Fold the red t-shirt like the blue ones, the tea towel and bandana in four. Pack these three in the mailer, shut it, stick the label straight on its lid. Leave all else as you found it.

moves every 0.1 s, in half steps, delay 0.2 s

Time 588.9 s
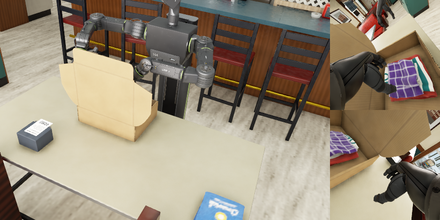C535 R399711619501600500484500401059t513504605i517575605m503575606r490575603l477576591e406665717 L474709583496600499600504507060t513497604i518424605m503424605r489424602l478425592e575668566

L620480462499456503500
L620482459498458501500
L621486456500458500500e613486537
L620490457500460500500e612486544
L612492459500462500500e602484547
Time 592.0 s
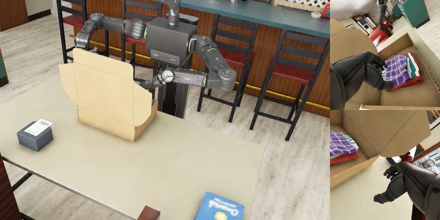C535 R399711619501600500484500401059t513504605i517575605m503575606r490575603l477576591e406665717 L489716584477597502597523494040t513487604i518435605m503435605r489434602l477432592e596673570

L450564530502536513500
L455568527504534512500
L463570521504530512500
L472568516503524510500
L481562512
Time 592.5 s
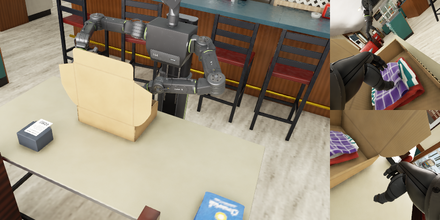C535 R399712619501600500484500401059t513504605i517575605m503575606r490575603l477576591e406665717 L477730591471595511589531468040t513487604i518435605m503435605r489434602l477432592e583681569

L488552508500508504500
L496538505
L499526503
hold
hold
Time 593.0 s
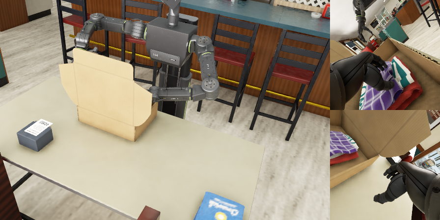C535 R399711619501600500484500401059t513504605i517575605m503575606r490575603l477576591e406665717 L474740592469594514586534462040t513487604i518435605m503435605r489434602l477432592e579690571

hold
hold
L496500505e489494496
L488502506
L482504509
L480504510
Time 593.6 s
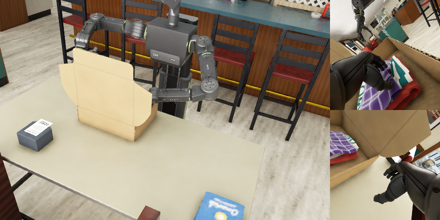C535 R399711619501600500484500401059t513504605i517575605m503575606r490575603l477576591e406665717 L474741593469594514586534462040t513487604i518435605m503435605r489434602l477432592e579690572

hold
L494500505
hold
hold
hold
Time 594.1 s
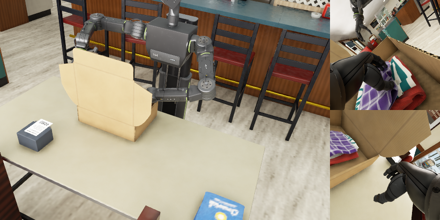C535 R399711619501600500484500401059t513504605i517575605m503575606r490575603l477576591e406665717 L471742594469594514586534462040t513487604i518435605m503435605r489434602l477432592e575690571

L504500500t500498500i500501500m500502500r500502500l500501500
L508500498t500495500i500505500m500505500r500505500l500505500
L510500497
L511500499t500496500i500505500m500505500r500505500l500505500
L511500499t500496500i500504500m500505500r500505500l500505500
L511502499i500504500m500505500r500505500l500505500
L510502497t500496500i500504500m500505500r500505500l500505500
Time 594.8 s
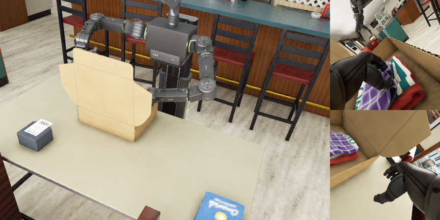C535 R399711619501600500484500401059t513504605i517575605m503575606r490575603l477576591e406665717 L471742593469594514586534462031t513483604i518440605m503440605r489438602l477437592e576690571

L508502498t500496500i500504500m500505500r500505500l500505500
L508500498t500496500i500504500m500505500r500505500l500505500
L508500498t500496500i500504500m500505500r500505500l500505500
L510500497t500496500i500505500m500505500r500505500l500505500
L510500497t499496500i500505500m500505500r500505500l500505500
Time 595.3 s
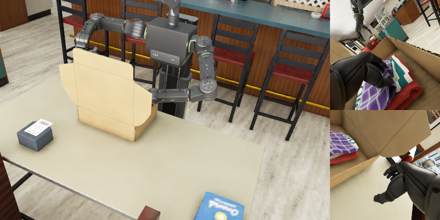C535 R399711619501600500484500401059t513504605i517575605m503575606r490575603l477576591e406665717 L473743593469594514586534462019t513478604i518445605m503447605r489446602l477445592e577691572

L508500498t499495500i500505500m500505500r500505500l500505500
L506500499t500495500i500505500m500505500r500505500l500505500
Lt500495500i500505500m500506500r500505500l500505500
Lt500494500i500506500m500506500r500506500l500505500
Lt500494500i500506500m500506500r500506500l500505500
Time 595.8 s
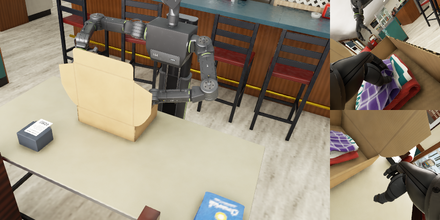C535 R399711619501600500484500401059t513504605i517575605m503575606r490575603l477576591e406665717 L474743592469594514586534462007t512473605i518452606m503454606r489453602l477452592e579691572

Lt500494500i500506499r500505500l500505500
Lt500492500i500506498m500504499
Lt501491497i499505498m501505497
Lt501481493i499510496m501507496
Lt502473489i498515494m501509495
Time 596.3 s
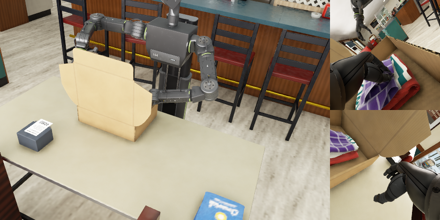C535 R399711619501600500484500401059t513504605i517575605m503575606r490575603l477576591e406665717 L474743592469594514586534462000t512470607i518458606m503458607r489461603l477460592e579691572

Lt503472488i498515493m501509495
hold
hold
hold
hold
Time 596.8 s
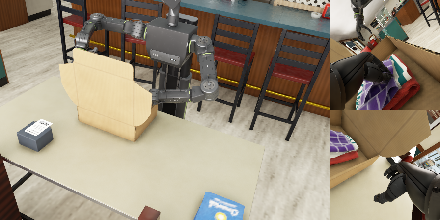C535 R399711619501600500484500401059t513504605i517575605m503575606r490575603l477576591e406665717 L474743592469594514586534462000t512467606i518458606m503459607r489461602l477460592e579691572

L504494503
L504488503
L503478501
L503470501
L503464501
L503464501
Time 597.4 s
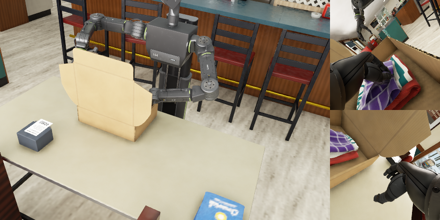C535 R399711619501600500484500401059t513504605i517575605m503575606r490575603l477576591e406665717 L474741592469594514586534462000t512467606i518458606m504458607r489461602l477460592e579690572

L506474499
L510486497
L515504495
L517516494
L515522495
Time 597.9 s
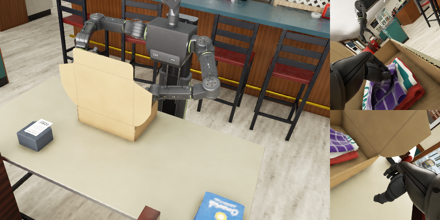C535 R399712619501600500484500401059t513504605i517575605m503575606r490575603l477576591e406665717 L475736592469594514586534462000t512467606i518458606m504458607r489461602l477460592e581687571

L512520496
hold
L504506500
hold
hold
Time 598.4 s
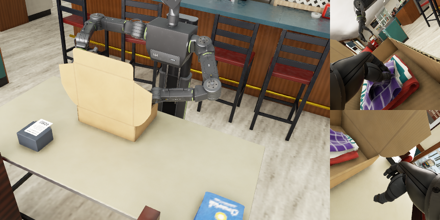C535 R399711619501600500484500401059t513504605i517575605m503575606r490575603l477576591e406665717 L477740591469594514586534462000t512467606i518458606m504458607r489461602l477460592e582690572

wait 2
L504500500t503476490i498513494m500508496r500499500l500499500
Lt501491496i500500499m499496499r499489502l497492502
L506498499t500514500i500480502m500481500r499477502l498477502
L506496499t500526499i497474501m500475500r500471500l500470500
L507496496t500529500i498476500m501478499r501481499
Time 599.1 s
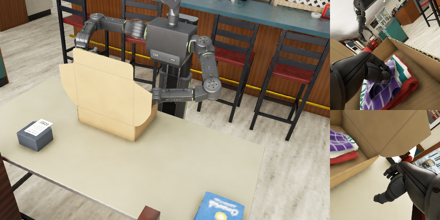C535 R399712619501600500484500401059t513504605i517575605m503575606r490575603l477576591e406665717 L477740591469594514586534462000t512465604i520455606m502453606r488452604l474452594e582690572

Lt500518499i498485498m501485498r502491498e501492497
L505496497t500506500i499493499r501494499l502495498
L505496497t500501500m500497500l501498499
L506496499
L506498499
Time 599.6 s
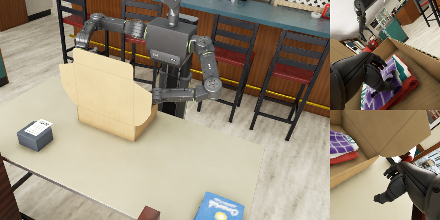C535 R399711619501600500484500401059t513504605i517575605m503575606r490575603l477576591e406665717 L478739590469594514586534462050t513492605i518429606m503429605r490430603l477428592e583689571

L506498499
L505496497
L505496497
L505496497
hold
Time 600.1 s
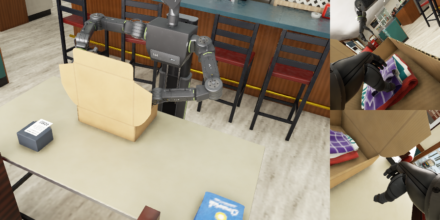C535 R399711619501600500484500401059t513504605i517575605m503575606r490575603l477576591e406665717 L479739589469594514586534462050t513492605i518429606m503429606r490429602l477428592e584688571

L506496499
hold
hold
hold
hold
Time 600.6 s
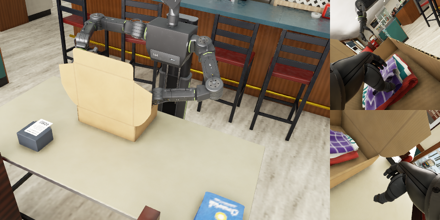C535 R399711619501600500484500401059t513504605i517575605m503575606r490575603l477576591e406665717 L479739589469594514586534462050t513492605i518429606m503429606r490429602l477428592e584688571

L500500496t500495500i500504500m500505500r500505500l500505500
L499500489
L494502480i500504500
L492502471t500496500
L488504463t501490499i500505499m500503499
L486506460t500499500i500501500m500500499
L485508461t500502500
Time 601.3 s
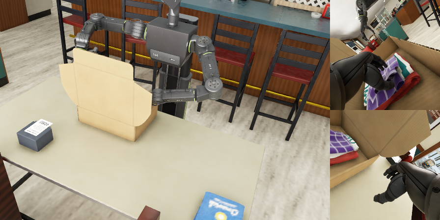C535 R399711619501600500484500401059t513504605i517575605m503575606r490575603l477576591e406665717 L478739585469594514586534462040t513487605i518433606m503434606r490434603l477433592e583690572

L481508463m500499500
L480510465
L476510470
L470508481
L466506495
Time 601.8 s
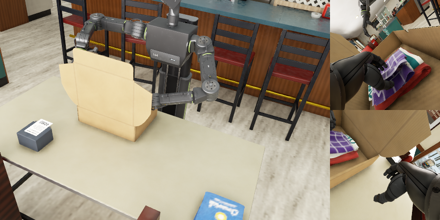C535 R399711619501600500484500401059t513504605i517575605m503575606r490575603l477576591e406665717 L475740578469594514586534462039t513487605i518434606m503434605r490434603l477433592e579692572

L471502506
L479500508
L489500505
hold
hold
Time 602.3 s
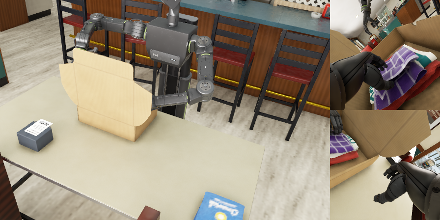C535 R398712619501600500484500401059t513504605i517575605m503575606r490575603l477576591e406665717 L469742577469594514586534462040t513487605i518434606m503435605r490434603l477433592e573694573

hold
L506498499t500497500i500503500m500502500r500503500l500503500
L509500500t500495500i500506500m500505500r500506500l500505500
L513500498t500495500l500505500e505494497
L511500499t500495500i500506500m500505500r500506500l500505500
L510500497t500496500i500506500m500505500r500506500l500505500
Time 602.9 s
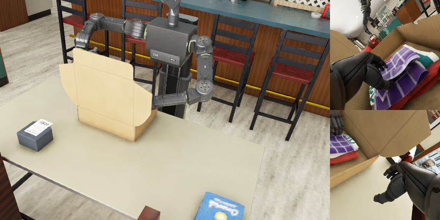C535 R399712619501600500484500401059t512504605i517575605m503575606r490575603l477576591e406665717 L468742577469594514586534462033t513484605i518438606m503437605r490437603l477436592e573694573

L510500497t500496500i500506500r500506500l500505500
L510502497t500496500i500506500m500504500r500506500l500505500
L510502497t500495500i500506500m500505500r500506500l500505500
L510500497t500495500i500506500r500506500l500505500
L510500497t500495500i500506500m500505500r500506500l500505500
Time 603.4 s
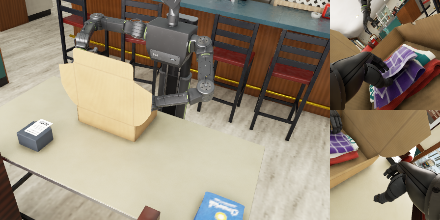C535 R399712619501600500484500401059t513504605i517575605m503575606r490575603l477576591e406665717 L470743576469594514586534462020t513478605i518447606m503444605r490446603l477443592e574693573

L510500497t500495500i500507500m500505500r500506499l500505500
L509500500t500495500i500507500r500506499l500505500
L509500500t500495500i500507499m500505500r500506500l500505500
L506500499t500495500i500507498m500505500l500505500
Lt500494500m500505500r500505500l500505500
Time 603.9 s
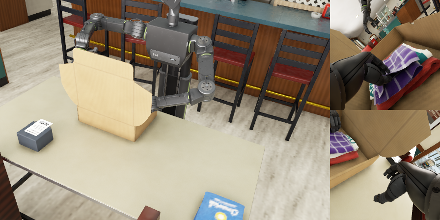C535 R399711619501600500484500401059t513504605i517575605m503575606r490575603l477576591e406665717 L471743575469594514586534462006t513472605i518455606m503451605r490454602l477450592e575693573

Lt500494500m500505500r500505500l500505500
Lt500492499m500505500l500505500
Lt500491499m500505500
Lt500493498m500501500
Lt501485495i499508497m501502498
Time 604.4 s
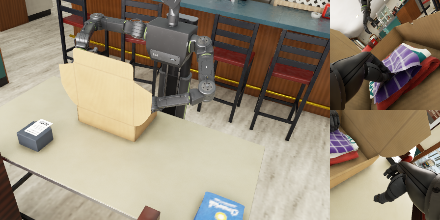C535 R399712619501600500484500401059t513504605i517575605m503575606r490575603l477576591e406665717 L472743575469594514586534462000t512468606i518458605m503457605r490461603l476458592e575694573

Lt502476491i498513494m501506496
Lt503471488i497515493m501508496
Lt503472489l500501500
hold
hold
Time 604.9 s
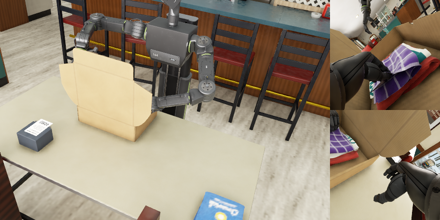C535 R399711619501600500484500401059t513504605i517575605m503575606r490575603l477576591e406665717 L472743575469594514586534462000t512465606i518457606m504458606r490462603l477460592e575694573

hold
L501494502499500498500
L497490504498500496500
L489480505496500493500
L482472509495500489500
L471470513492500484500
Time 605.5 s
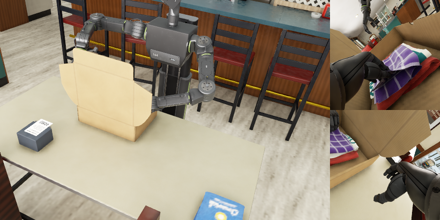C535 R399711619501600500484500401059t513504605i517575605m503575606r490575603l477576591e406665717 L471742575470594514586533462000t513464606i520458606m504457606r490462603l476460592e574692572

L460470514490500480500
L455478516489500479500
L455484516490500480500
L464490514492500484500
L476494510495500489500
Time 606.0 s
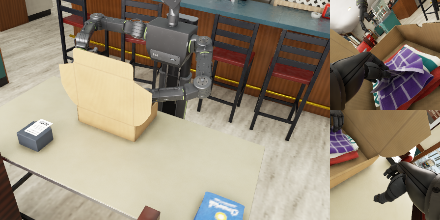C535 R399712619501600500484500401059t513504605i517575605m503575606r490575603l477576591e406665717 L466738577480598509589522460000t513464605i520457606m504457606r490462603l477461592e566685570

hold
hold
L501498502
Le495492498
hold
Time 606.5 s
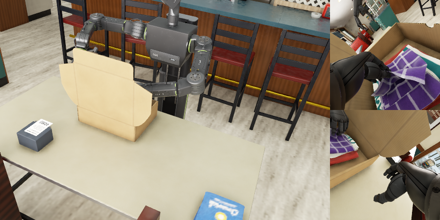C535 R399711619501600500484500401059t513504605i517575605m503575606r490575603l477576591e406665717 L461737579487599506590514460000t513464605i520457606m504457606r490462603l477461592e559681570

hold
hold
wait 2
L500498504498500496500
L495498507496502493500
L489496514493506486500
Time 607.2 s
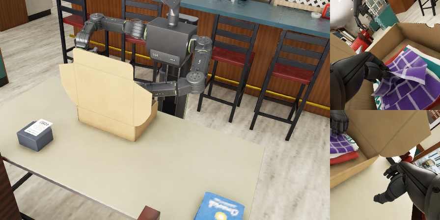C535 R399711619501600500484500401059t513504605i517575605m503575606r490575603l477576591e406665717 L460737579487599505590514460000t513464605i520457606m504457606r490462603l477461592e558680569

L482496522489510479500
L476496532485512471500
L475498540483514466500
L473500545480516465500
L475504548478518466500
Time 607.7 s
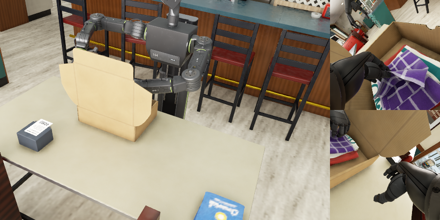C535 R399711619501600500484500401059t513504605i517575605m503575606r490575603l477576591e406665717 L458737582498600501589502455000t513463605i520457606m504457606r490462603l477461592e551677570

L479508547479518468500
L483510542482518473500
L488510533487514480500e443502534
L494508523491510487500e465514524
Le480512514
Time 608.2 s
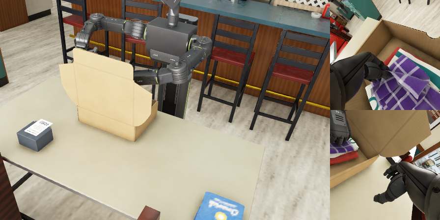C535 R398712619501600500484500401059t513504605i517575605m503575606r490575603l477576591e406665717 L454738590520597487581476447000t513463605i520457606m504457606r490462603l477461592e534671576

L501502506496502497500
hold
hold
hold
hold
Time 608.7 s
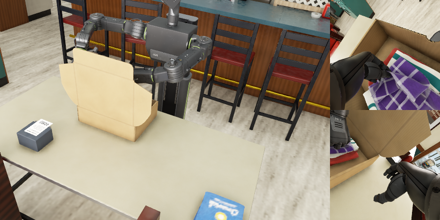C535 R399711619501600500484500401059t513504605i517575605m503575606r490575603l477576591e406665717 L453739592525595482577469444000t513463605i520457606m504457606r490462603l477461592e530672579

L502498504
L496500506502500504500t502481492i496512495m500505497r499497500l499497501
L489502510505500506500t500498498i498499499m500494499r499488501l498489501e496522506
L486504512507500510500t500517500i498485500m500486500r498479501l499479501e496530506
L484504513507500510500t501523500i499481500m500482500r500477500l500479500e497534508
L486504512t501525499i499480498m500485499l501486499e496530511
L487504514t500513499i500490499m500490499l501494499e491526513
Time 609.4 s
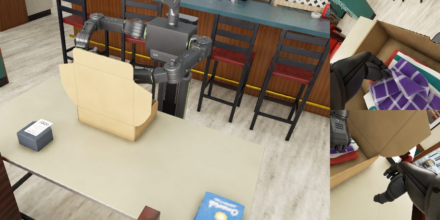C535 R399712619501600500484500401059t513504605i517575605m503575606r490575603l477576591e406665717 L451740594523596484578472444000t512464605i518453606m503452606r488452603l475451593e530674580

L487502514t500504499r501497499l501496499e488522515
L488504513e486520516
L488502511
L489502510i500501500l501499500
L494502510
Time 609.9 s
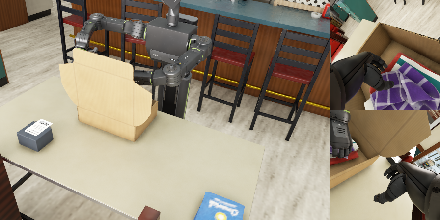C535 R399711619501600500484500401059t513504605i517575605m503575606r490575603l477576591e406665717 L447741596520597486579475443037t513486604i518436605m503436605r489436602l476435592e528680583

hold
hold
L503498501
hold
hold
L504492498
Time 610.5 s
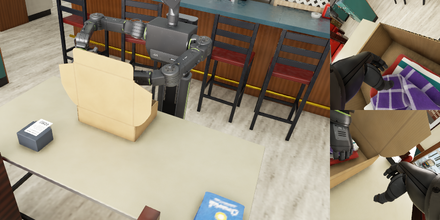C535 R399711619501600500484500401059t513504605i517575605m503575606r490575603l477576591e406665717 L446741597520597485579475443036t513485604i518437605m503436605r490436602l477434592e527681584

L504486495501498502500
L508472489502496504500
L511460481502492504500
L519454470502490504500
L525456460502486504500
L534470451501484502500
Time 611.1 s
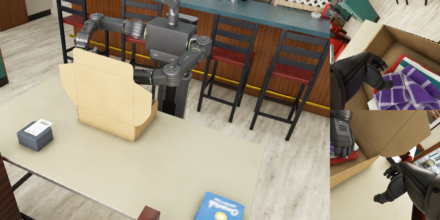C535 R399712619501600500484500401059t513504605i517575605m503575606r490575603l477576591e406665717 L446737595519597487580477445036t513485604i518437605m503436605r490436602l477434592e529679582

L541484443499482498500
L546496441498482496500
L551500442497482495500
L553506446497484495500e540492477
L553514450497488495500
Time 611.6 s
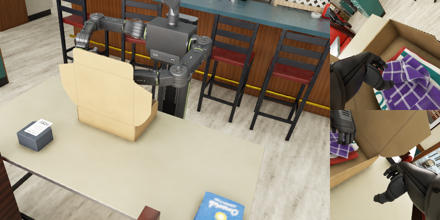C535 R399711619501600500484500401059t513504605i517575605m503575606r490575603l477576591e406665717 L453733585520597489586477455036t513485604i518437605m503436605r490436602l477434592e536676576

L547524460498492496500
L540532468
L530530480
L519524488
L511514495
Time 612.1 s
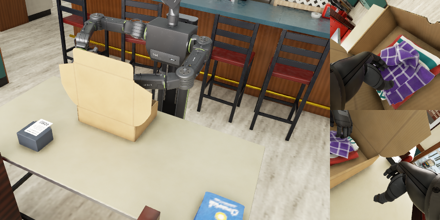C535 R399711619501600500484500401059t513504605i517575605m503575606r490575603l477576591e406665717 L462737576523597489588474461036t513485604i518437605m503436605r490436602l477434592e545677572

hold
hold
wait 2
L504500503499500498500
L504502503498500496500
L505504504498500492500
